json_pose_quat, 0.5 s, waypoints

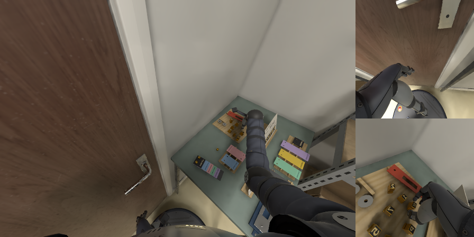R 616 -477 35, 0 0 -100, 76 -64 0, 15, tips 15 25 124, 15 68 125, 7 44 74, -10 40 66, -22 39 60. L 166 87 -5, 29 -31 -91, -40 -90 18, 96, tips 15 12 123, 21 -106 124, 4 -106 125, -13 -107 122, -28 -104 102. Base. Camera 128 -5 695, 66 -4 -75, -7 -100 0
{"right": {"position": [0.616, -0.477, 0.035], "rotation": [0.001, -0.907, -0.421, 0.001], "gripper": 0.015, "thumb": [0.015, 0.025, 0.124], "index": [0.015, 0.068, 0.125], "middle": [0.007, 0.044, 0.074], "ring": [-0.010, 0.040, 0.066], "little": [-0.022, 0.039, 0.060]}, "left": {"position": [0.166, 0.087, -0.005], "rotation": [0.126, 0.959, -0.183, 0.176], "gripper": 0.096, "thumb": [0.015, 0.012, 0.123], "index": [0.021, -0.106, 0.124], "middle": [0.004, -0.106, 0.125], "ring": [-0.013, -0.107, 0.122], "little": [-0.028, -0.104, 0.102]}, "base": [0.000, 0.000, 0.000]}

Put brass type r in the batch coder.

{"right": {"position": [0.616, -0.478, 0.035], "rotation": [0.002, -0.907, -0.421, 0.000], "gripper": 0.007, "thumb": [0.015, 0.031, 0.124], "index": [0.016, 0.061, 0.125], "middle": [0.006, 0.044, 0.073], "ring": [-0.010, 0.040, 0.065], "little": [-0.021, 0.039, 0.059]}}
